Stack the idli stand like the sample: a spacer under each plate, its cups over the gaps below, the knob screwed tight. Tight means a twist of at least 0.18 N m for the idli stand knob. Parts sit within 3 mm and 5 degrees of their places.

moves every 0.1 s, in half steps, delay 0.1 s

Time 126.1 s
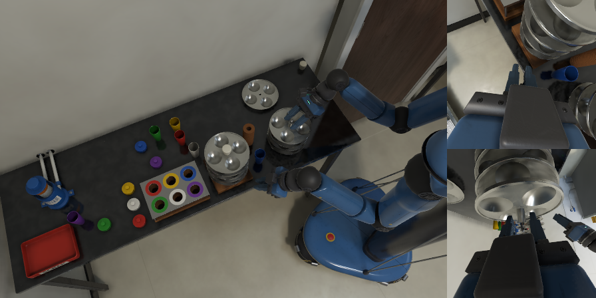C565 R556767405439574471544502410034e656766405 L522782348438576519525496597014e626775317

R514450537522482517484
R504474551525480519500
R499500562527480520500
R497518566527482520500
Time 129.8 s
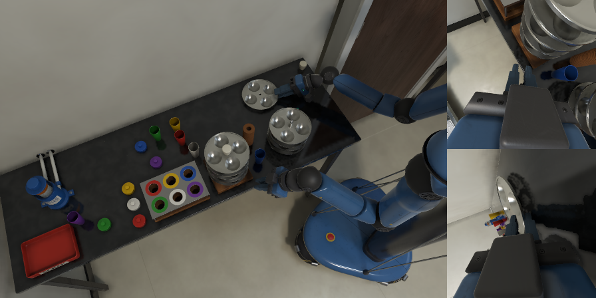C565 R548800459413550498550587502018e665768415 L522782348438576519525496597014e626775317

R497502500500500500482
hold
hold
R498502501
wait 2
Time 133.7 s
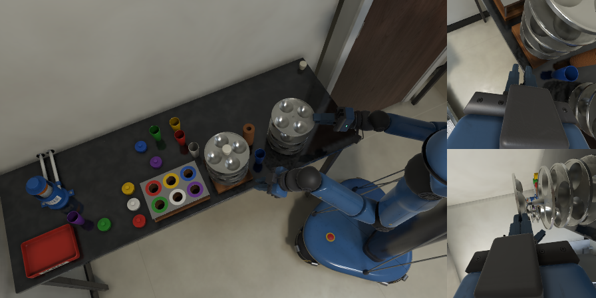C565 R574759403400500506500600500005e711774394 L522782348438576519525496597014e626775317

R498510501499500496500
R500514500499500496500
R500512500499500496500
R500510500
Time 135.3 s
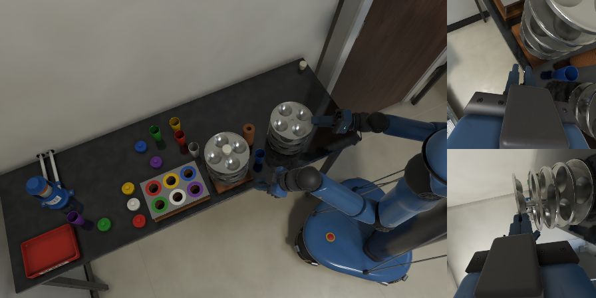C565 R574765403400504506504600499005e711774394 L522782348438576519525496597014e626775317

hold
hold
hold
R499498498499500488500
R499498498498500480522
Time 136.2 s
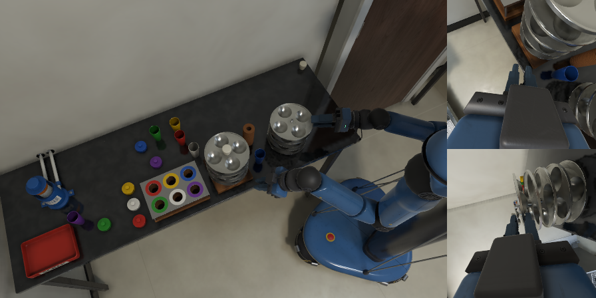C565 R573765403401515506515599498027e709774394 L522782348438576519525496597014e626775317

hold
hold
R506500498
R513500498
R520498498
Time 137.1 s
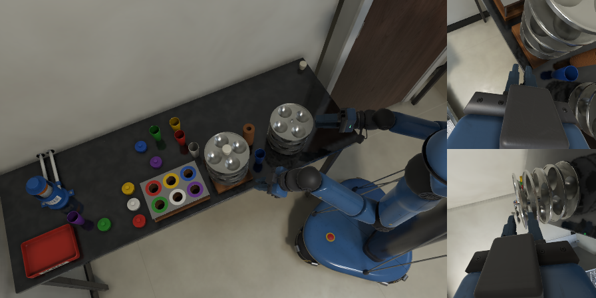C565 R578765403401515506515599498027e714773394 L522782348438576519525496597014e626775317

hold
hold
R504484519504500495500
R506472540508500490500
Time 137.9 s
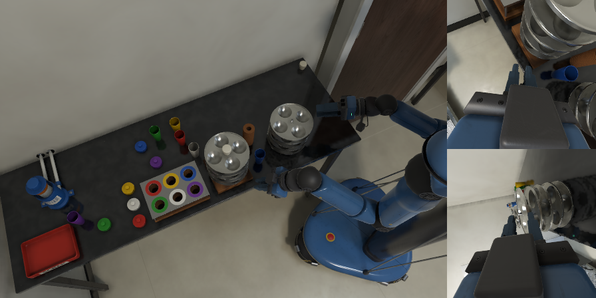C565 R579763418406533505534593512029e704775392 L522782348438576519525496597014e626775317

R500520566520492469500
R500522566517492468500
R502524565517490468500
R502522565517488468500
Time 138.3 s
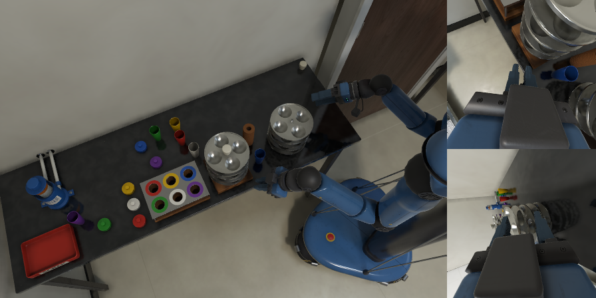C565 R579767431414551505550583525052e690775397 L522782348438576519525496597014e626775317

R502522565517488468500
R502522565515486470500
R503522567515486470500
R503522567514486468500
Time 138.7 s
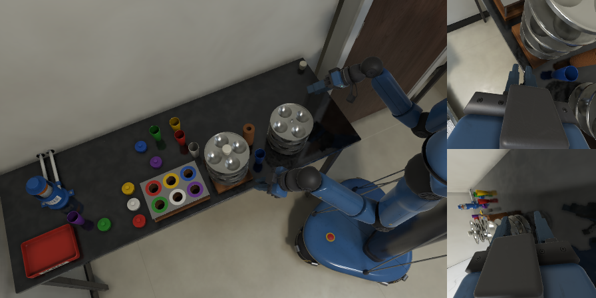C565 R579772445428569504564565541052e677773407 L522782348438576519525496597014e626775317

R502522565513484469500
R502520565513482469500
R504520565511482470500
R504520565510482469500
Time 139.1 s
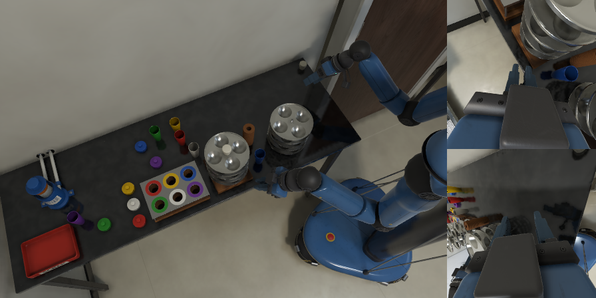C565 R579777459445583503571545555052e666768417 L522782348438576519525496597014e626775317

R504518565510480469500
R503518564508480470500
R503520564506480471500
R504518565506480471500
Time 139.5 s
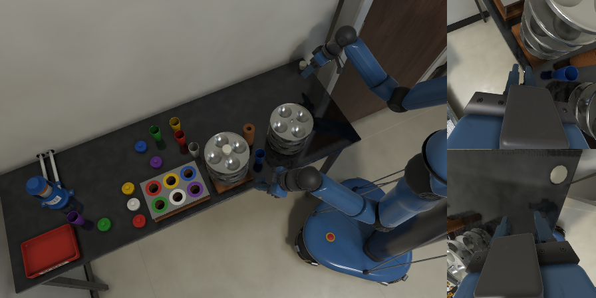C565 R580782474465594501569524568052e655759428 L522782348438576519525496597014e626775317

R504518565505480469500
R505520563504478470500
R504522561502478472500
R503522557502480474500
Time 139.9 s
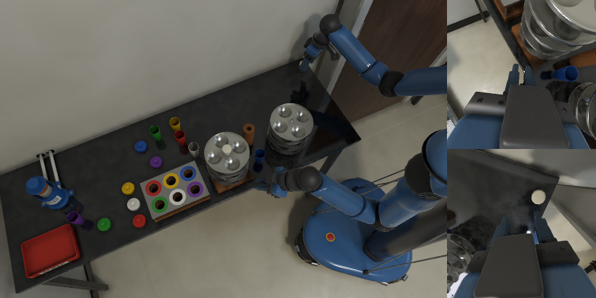C565 R581786488487599500560508579052e646747438 L522782348438576519525496597014e626775317

R502522545501486480500
R500522532501492487500
R500514514
R501504504
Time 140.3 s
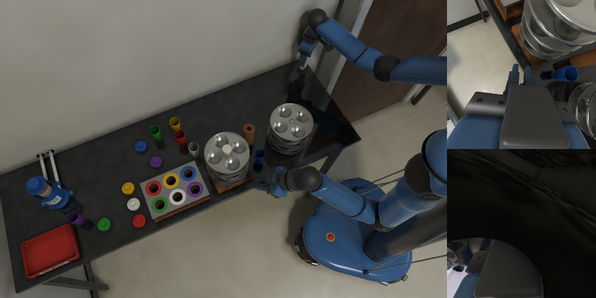C565 R581791497500600500553500585052e641739444 L522782348438576519525496597014e626775317

hold
hold
R499516498
R499532498
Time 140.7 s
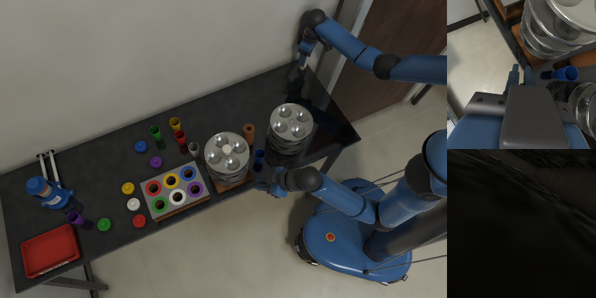C565 R581792497500600500553500585052e641739444 L522782348438576519525496597014e626775317

R500534500
R500528500
R500522500
R502516499500498500500
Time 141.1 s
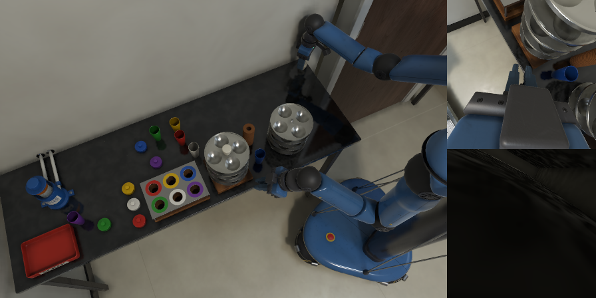C565 R581799497500600500553500585052e641739444 L522782348438576519525496597014e626775317

hold
hold
R500500500500500500460
R500500500500500500460
R500498500500500500460
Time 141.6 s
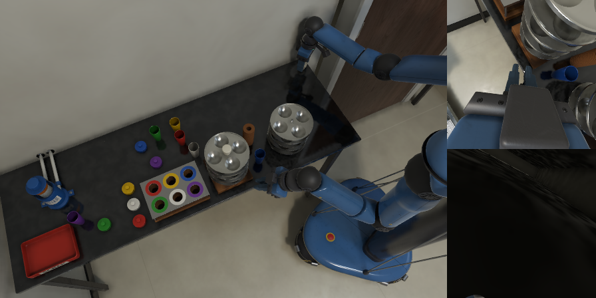C565 R581800497500600500552500585052e641739444 L522782348438576519525496597014e626775317

hold
hold
R500500500500500500463
hold
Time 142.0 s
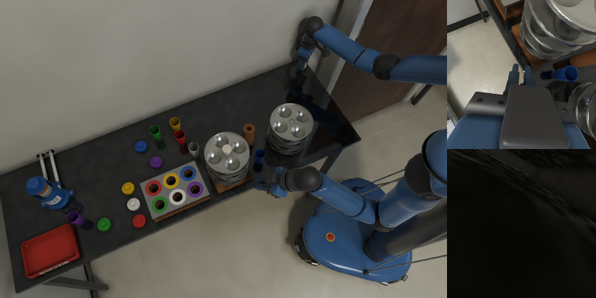C565 R581800497500600500552500585032e641739444 L522782348438576519525496597014e626775317

hold
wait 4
R493480476
R486460449
R479462422
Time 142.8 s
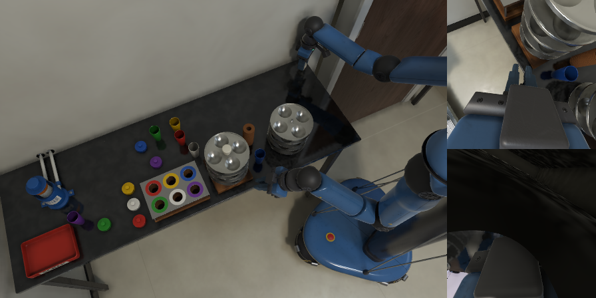C565 R580796492500600500552500585032e641742440 L522782348438576519525496597014e626775317

R475474405
R472484398
R471490396
R472494398
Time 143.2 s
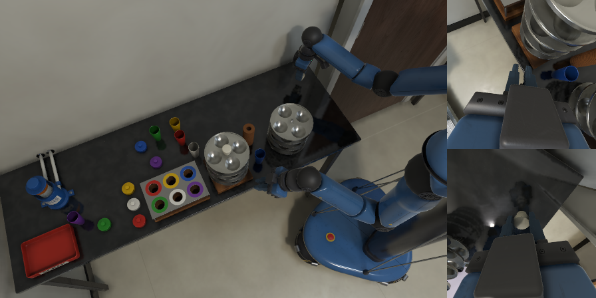C565 R574792470500600500552500585032e640749429 L522782347438576519525496597014e626775317

R472496402
R477498418
R482498437
R490498465
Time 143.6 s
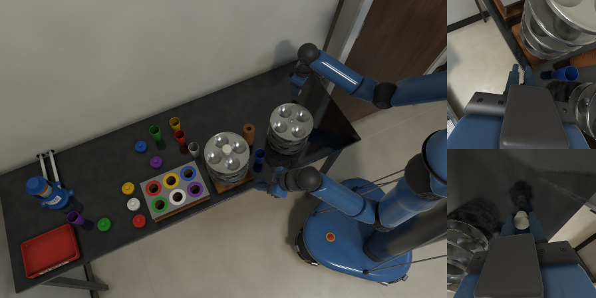C565 R569791452500600500552500585032e639752420 L522782348438576519525496597014e626775317

R498500490
hold
hold
hold
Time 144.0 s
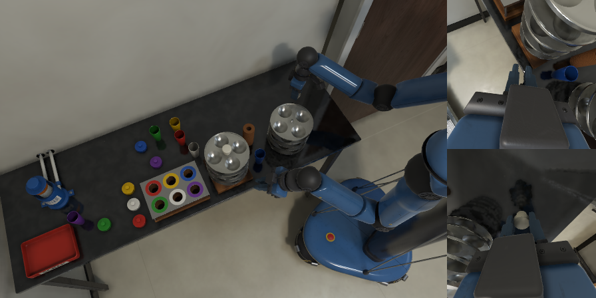C565 R568791451500600500552500585032e639752420 L522782348438576519525496597014e626775317

hold
R500496500 L500496500
R500488500e500488500 L500486500e500488500
R500474500e500474500 L500474500e502472499
R502462499e500462500 L502462499e502462499
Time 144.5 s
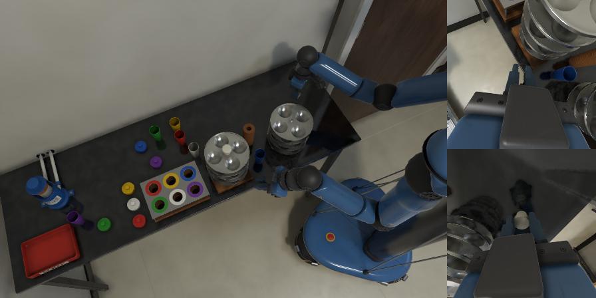C565 R568788451500600500552500585032e639749420 L522779348438576519525496597014e626772317

R502452499e500458500 L502454499e498460501
R502446499e498456501 L500446500e494460502
R500452500e498458501 L500452500e496460501
R498458501e500460500 L500460500e500460500
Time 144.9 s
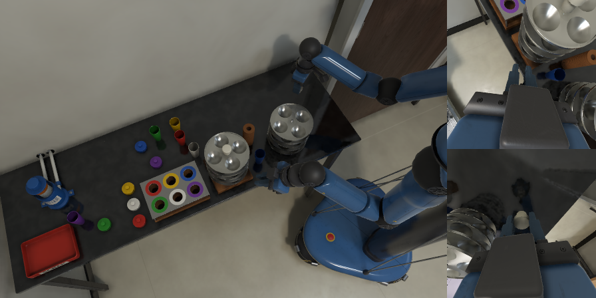C565 R568778451500600500552500585032e639740420 L522768348438576519525496597014e625763317

R500460500e500460500 L500462500e500460500
R500460500e500460500 L500460500e500460500
R500460500e500460500 L502458499e500460500
R500460500e500460500 L502460499e500460500
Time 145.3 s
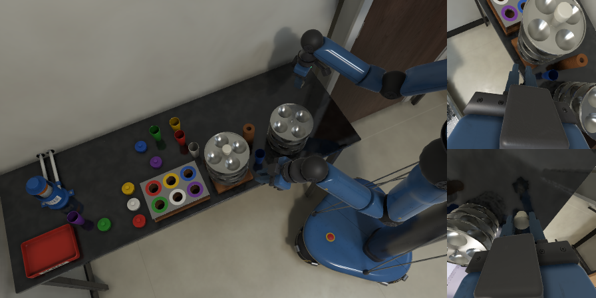C565 R568768451500600500552500585032e639731420 L522758348438576519525496597014e625754317

R500462500e500460500 L500462500e502460499
R500462500e502460499 L500462500e502458499
R500460500e502460499 L500462500e502458499
R502460499e500460500 L500460500e500458500
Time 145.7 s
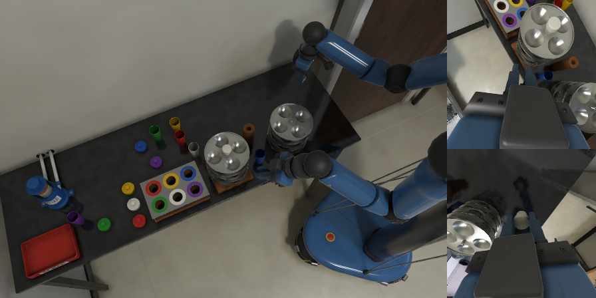C565 R568760451500600500552500585032e639722420 L522751348438576519525496597014e625745317

R502464499e502460499 L500464500e504458499
R500476500e502466499 L500476500e508464497
R500490500 L502490499e506482498
hold
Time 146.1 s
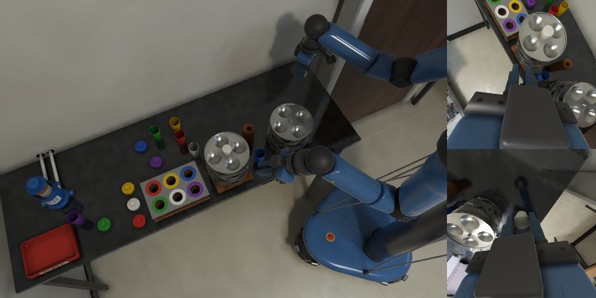C565 R568755451500600500552500585032e639715420 L522746347438576519525496597014e627738317

hold
hold
hold
R493494473500490500500
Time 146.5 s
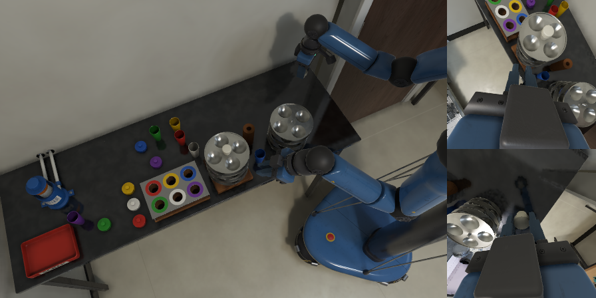C565 R568755451500600500552500585032e639716420 L522746348438576519525496597014e626739317

R486492442500482500500
R479492422500474500500
R475494412500470500500
R473494406500468500500
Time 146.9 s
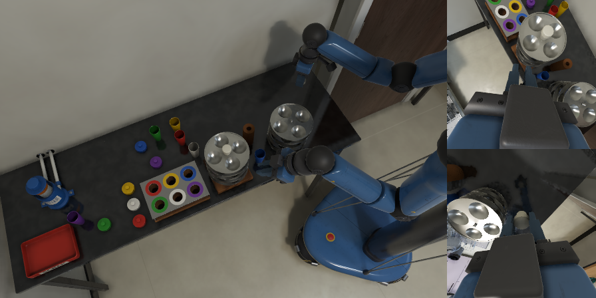C565 R564754435500600500536500593032e638716413 L522746347438576519525496597014e626739317

R475494405500466500500
R474494408498466501500
R475498410498468501500 L501498502
R479504422500472500500
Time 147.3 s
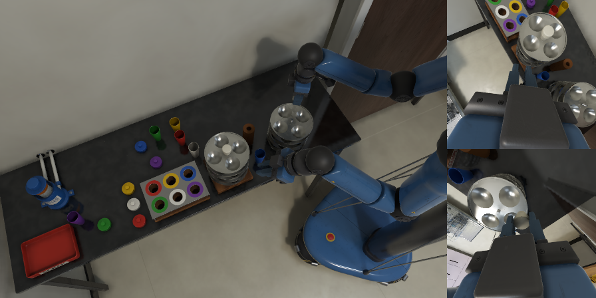C565 R558753415500600500511500599032e635716404 L522746348438576519525496597014e626739317

R483508438500476500500
R488512459498484501500
R494516477
R499512491500498500500
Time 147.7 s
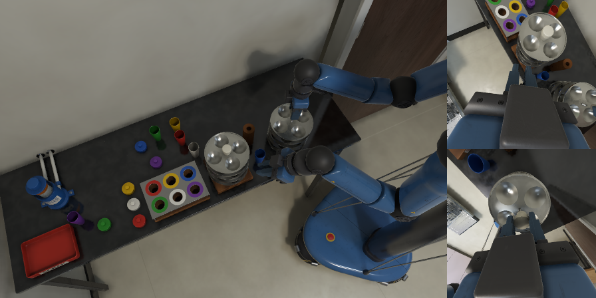C565 R556756405500600500499500600032e634715400 L522746347438576519525496597014e626739317

R500506497
R500502500
hold
hold
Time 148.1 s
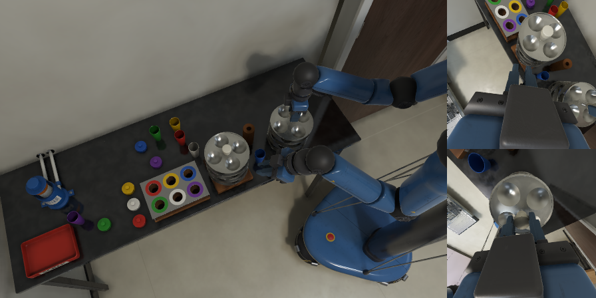C565 R556757405500600500499500600032e634715399 L522745348438576519525496597014e626739317

R500504500
R502510499
R502514499
R500512500
R501514502
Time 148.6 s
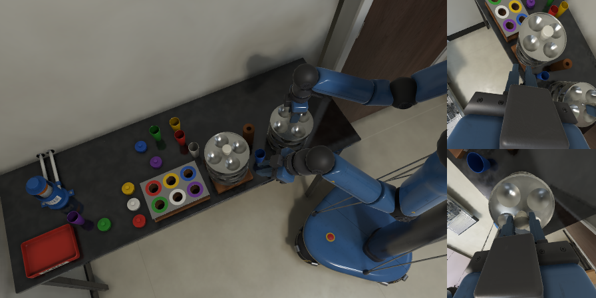C565 R556759404500600500499500600032e634715399 L522745348438576519525496597014e626739317

R501516502
R500510500
hold
hold
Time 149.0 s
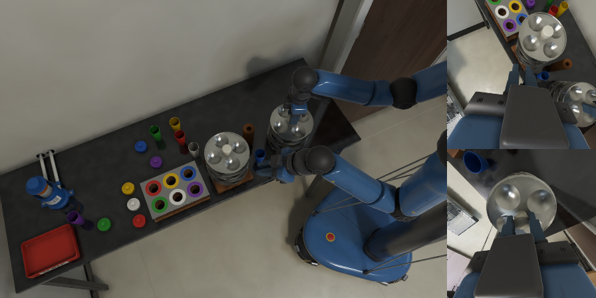C565 R556762405500600500499500600032e634716399 L522745348438576519525496597014e626739317

R502502499500542500500
R502502499500582500500
R502504499500596500500
R502506499500598500500
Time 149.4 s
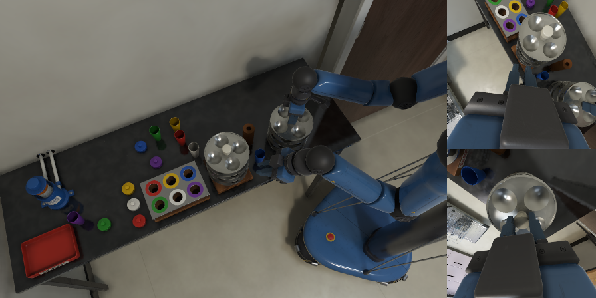C565 R556762405500600500537500593032e634716399 L522745348438576519525496597014e626738317

R502508499500598500500
R502508499500598500500
R502510499500600500500
R502510499500598500500
